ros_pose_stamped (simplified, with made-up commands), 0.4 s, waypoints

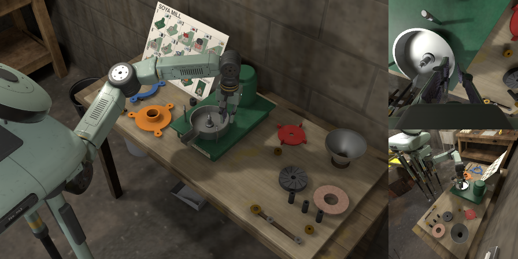R 773 -223 154, -1 3 -100, 30 -95 -3, 18. Base. Camera -175 -863 1285, 53 45 -72, 61 -79 -5
pose: {position: {x: 0.7726, y: -0.2229, z: 0.1541}, orientation: {x: -0.988, y: -0.153, z: 0.004, w: 0.015}}
gripper: {position: 0.0183}
base: {forward: 0.0000, left: 0.0000, turn_left: 0.000}

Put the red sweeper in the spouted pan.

pose: {position: {x: 0.7724, y: -0.2226, z: 0.1578}, orientation: {x: -0.988, y: -0.153, z: 0.004, w: 0.016}}
